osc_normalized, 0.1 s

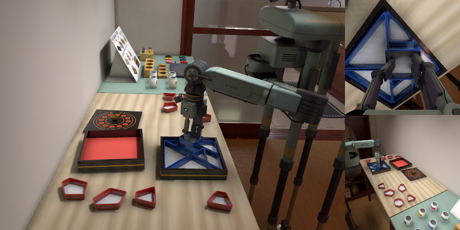R 528 213 76, 0 0 -100, -72 -69 0, 43. Base. Camera 677 1177 621, -7 -90 -43, -100 6 4

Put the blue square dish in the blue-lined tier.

[0.004, -0.001, -0.007, 0.000, 0.000, 0.000, 0.28, 0.000, 0.000, 0.000]
